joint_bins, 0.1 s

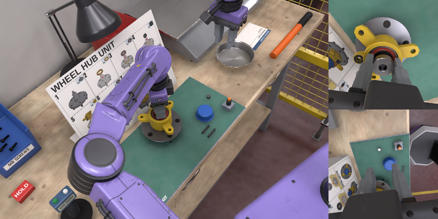R joints 138 31 46 83 -18 -100 138, 551 -208 258, 0 0 -100, -96 -29 0, 31. L joints 109 16 68 78 -40 -94 -32, 551 43 122, 0 0 -100, -90 44 0, 34. Torso joints 790. Base. Camera 40 319 888, 52 -30 -80, -57 -82 -7

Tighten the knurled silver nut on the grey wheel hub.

128 128 128 128 128 128 128 84 121 129 138 127 123 120 91 0 128 128 128 128
